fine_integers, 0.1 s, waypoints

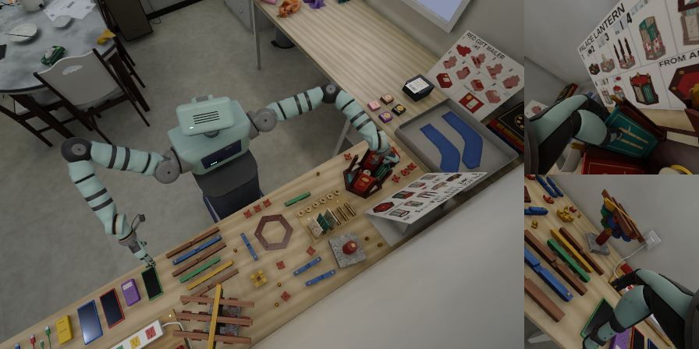R 315 -459 954, 0 0 -100, 100 0 0, 81, tips 13 -10 103, 18 89 104, 3 90 105. L 504 647 939, 3 1 -100, -61 -79 -2, 0, tips 13 -34 104, 17 -44 104, 3 -42 104. Base. Camera 737 -109 2052, -40 19 -90, 50 86 -4
31482,-45896,95449,-22177,-22206,37,8060,1262,-1034,10330,1783,8898,10428,339,8962,10528,50407,64722,93902,-29564,10152,-421,0,1313,-3375,10422,1747,-4405,10447,326,-4240,10443,0,0,0

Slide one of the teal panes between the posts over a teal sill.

31473,-45941,95435,-22182,-22207,18,8060,1258,-1031,10331,1785,8896,10429,337,8960,10529,50399,64691,93712,-29561,10151,-423,0,1653,-7380,7723,1546,-1829,8779,532,-2298,9006,9,-86,-1
